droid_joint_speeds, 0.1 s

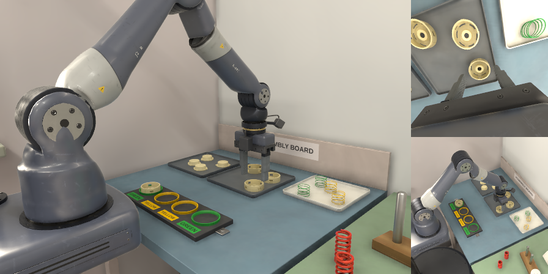R joints 3 53 79 0 48 -3, 563 -25 49, 0 0 -100, 0 -100 0, 65. Torso joints 522. Base. Camera -101 -600 365, 63 74 -23, 76 -65 -4

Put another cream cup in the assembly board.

[-0.01, 0.09, 0.00, 0.00, -0.09, 0.01, 0.41, 0.000, 0.000, 0.000, 0.00]
